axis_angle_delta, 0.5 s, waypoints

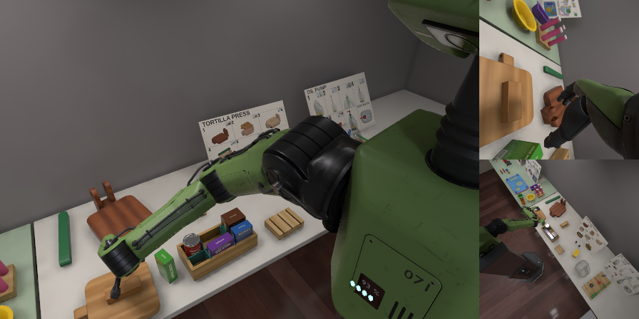R 275 -611 918, -49 -31 -82, 49 -87 4, 77, tips 16 2 126, 24 93 126, 6 93 125, -10 40 66. Base. Camera 364 55 1668, -49 -64 -59, -78 63 -3

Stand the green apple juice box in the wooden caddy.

position: -9.1 1.6 -3.8; rotation: -0.13 0.09 -0.99 20.0; gripper: 8.0; thumb: 0.0 -0.3 -0.1; index: 0.0 0.1 -0.1; middle: 0.0 0.1 0.0; ring: 0.0 0.0 0.0
